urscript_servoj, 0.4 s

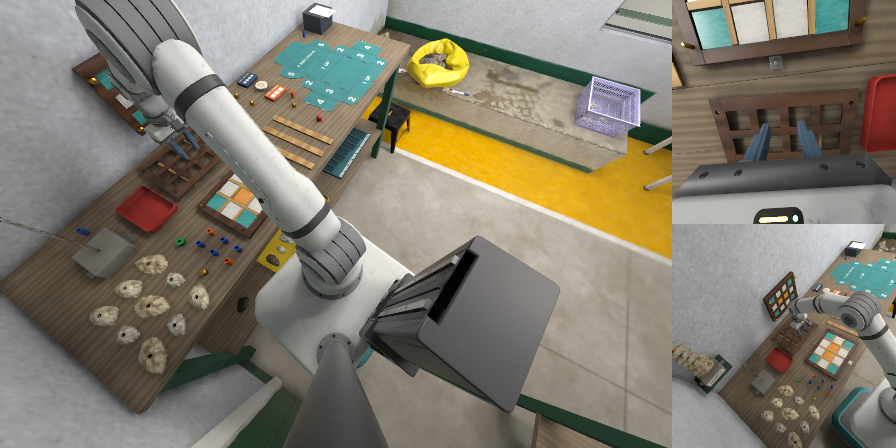R joints 0 41 85 0 54 -8, 671 2 912, -1 0 -100, -14 99 0, 38. Torso joints 477. Base. Camera -38 104 1486, 26 -32 -91, -77 -63 0
servoj([-0.0031, 0.7169, 1.4875, 0.0002, 0.9435, -0.1377])
rq_move(167)
set_torso([0.477])
set_base([0.000, 0.000, 0.0000])

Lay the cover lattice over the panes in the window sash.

servoj([-0.0183, 0.8894, 1.1822, 0.0066, 1.0699, -0.1163])
set_base([0.000, 0.000, 0.0005])
